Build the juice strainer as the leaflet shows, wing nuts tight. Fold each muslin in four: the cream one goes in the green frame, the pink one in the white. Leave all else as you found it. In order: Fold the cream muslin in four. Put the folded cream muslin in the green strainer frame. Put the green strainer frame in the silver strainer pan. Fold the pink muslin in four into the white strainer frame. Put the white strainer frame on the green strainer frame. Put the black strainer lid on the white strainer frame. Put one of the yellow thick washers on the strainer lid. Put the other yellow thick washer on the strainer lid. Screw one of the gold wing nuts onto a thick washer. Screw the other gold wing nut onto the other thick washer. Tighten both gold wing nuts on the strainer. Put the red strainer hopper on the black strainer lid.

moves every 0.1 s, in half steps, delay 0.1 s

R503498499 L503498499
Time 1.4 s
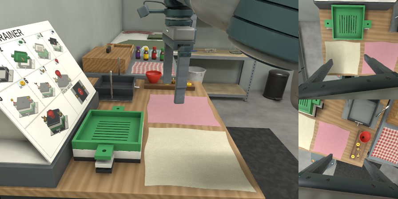C525 R541542489500600500486500599128e613472534 L518559388500600500486500599128e536501305

hold
R503500499e495498503 L503500499e497500501
Re492492504 Le497496501
Re491486508 Le496492501
Re489482509 Le496488499
Re488480511 Le494486498
Re488476511 Le494484498
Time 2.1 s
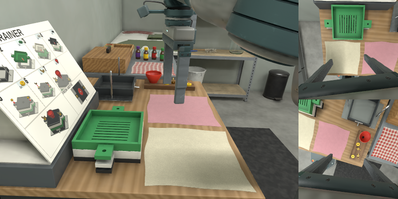C525 R541542489500600500486500599128e612470535 L518559388500600500486500599128e536500305

Re486474510 Le494482498
Re485474512 Le494482498
Re485474512 Le496482499
Re486474510 Le496482501
Re487476508 Le496482501
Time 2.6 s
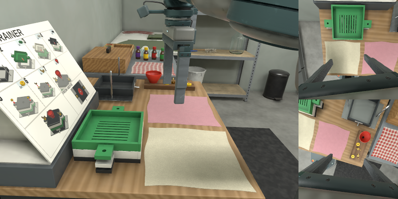C525 R541542489500600500486500599128e610464537 L518559388500600500486500599128e535495304

R503496499e487480508 Le497484501
Re489482507 L503496499e497486501
Le498494499
hold
hold
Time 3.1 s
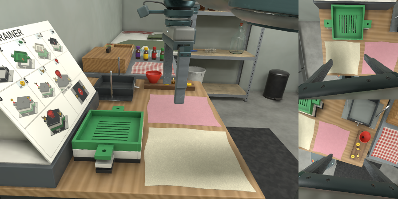C525 R541542489500600500486500599128e608461539 L518559388500600500486500599128e534493304

hold
hold
B499496496
B497484483
B494470467
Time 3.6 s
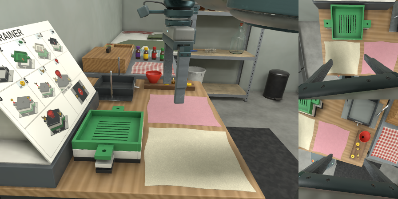C525 R541542490500600500487500599128e609460539 L519559389500600500487500599128e534493305

B492459456
B491457454
B493463461
B496478476
hold
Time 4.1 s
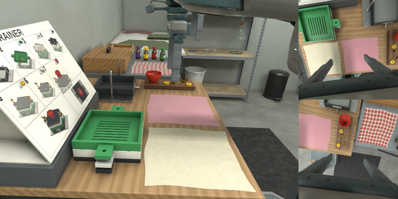C525 R560543527500600499501501600128e633460562 L523559430500600499501501600128e526493341

hold
hold
R503504509
hold
hold
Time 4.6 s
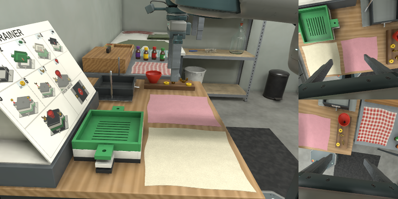C525 R560542525500600500502500600128e635460564 L523559429500600500502500600128e526493344

hold
hold
hold
hold
hold
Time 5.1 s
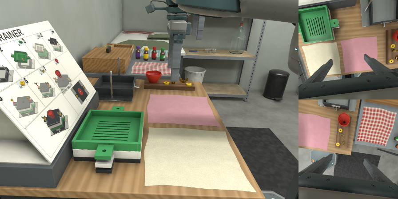C525 R560542525500600500502500600128e635460564 L523559429500600500502500600128e526493344

hold
hold
hold
R504500499
R506504500498502499500
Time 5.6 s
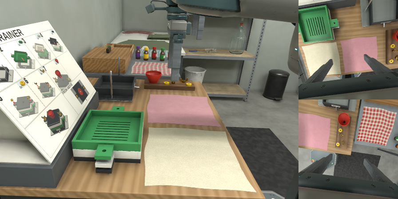C525 R560542525500600500502500600128e635460564 L523559429500600500502500600128e526493344

R509508499498504499500e502518507
R511512499496506501500e505528510
R513516498496508501500e508536513 L503498499
R514522496494510500500e508542515
R515528494494512500500e507552517
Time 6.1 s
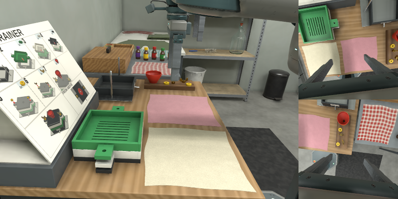C525 R562545525500600497506503600128e637465566 L523559429500600500502500600128e526493344

R516532491494512498500e504562520
R515536486492512497500e501570522
R515538482491512497500e497576520
R510542476491512497500e494578519
R508544469491510497500e487588519
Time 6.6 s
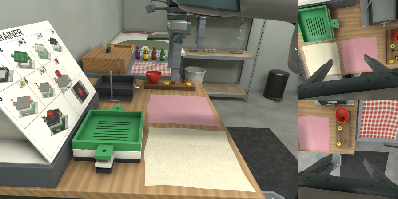C525 R564553523501600491515509599128e638478570 L523559429500600500502500600128e526493344

R505546460491508497500e478590516
R501546454491506497500e468590513
R497544446492504497500e460592512
R492542442492502497500e451588507
R489538437494500498500e442584502
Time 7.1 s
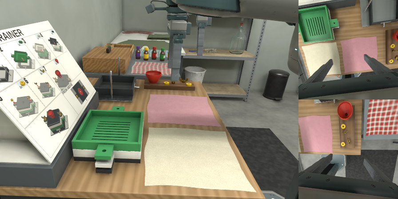C525 R564562515503599485519514597128e635492572 L523559429500600500502500600128e526493344

R486534434497500497500e434578497 Le501502503
R484528434499498497500e424572494
R480524432501496498500e417560489
R480520432503494499500e416552487
R480514434504492501500e413538482
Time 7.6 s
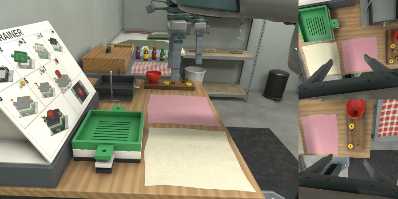C525 R561569502505598483519516597128e622507571 L523559429500600500502500600128e525493344

R480510439506492502500e416528480
R481506443508492503500e417518478
R481502449509492503500e419512477
R482498454509492503500e420506473
R482496458511492504500e424498475
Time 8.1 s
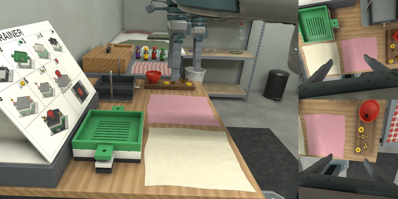C525 R557571490504599488513511599128e604513567 L523559429500600500502500600128e526493344

R485494463511492504500e432492477
R487494470511494504500e437488475
R487492475509494505500e450490479
R490492480509494505500e454488478
R491492484507496504500e465486484
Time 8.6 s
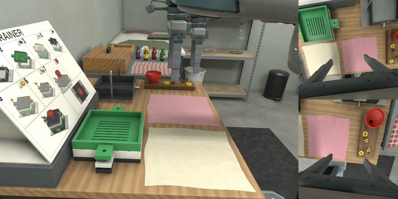C525 R553570484502600496508504600128e590512562 L523559429500600500502500600128e526493344

R494494487508498503500e470490488
R497494491506498502500e478492491
R498496493
hold
hold
